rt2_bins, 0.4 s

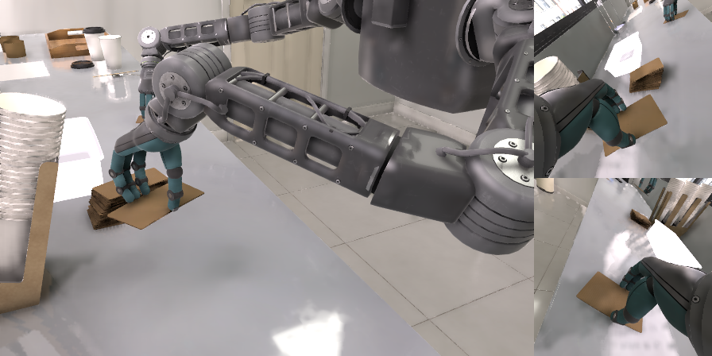R 431 -632 15, 1 1 -100, 39 92 1, 52, tips 15 13 125, 21 78 125, 4 81 125, -12 76 122. L 572 93 140, 2 -2 -100, -52 85 -3, 52, tips 14 -11 124, 21 -76 125, 4 -79 125, -12 -73 122. Base. Camera 663 710 472, -36 -82 -45, -91 40 0

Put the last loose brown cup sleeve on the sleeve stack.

0 128 128 128 128 128 128 156 128 129 128 128 128 128 128 127 128 128 127 128 124 54 128 128 128 110 156 128 128 128 128 128 128 128 128 128 128 128 128 128 128 128
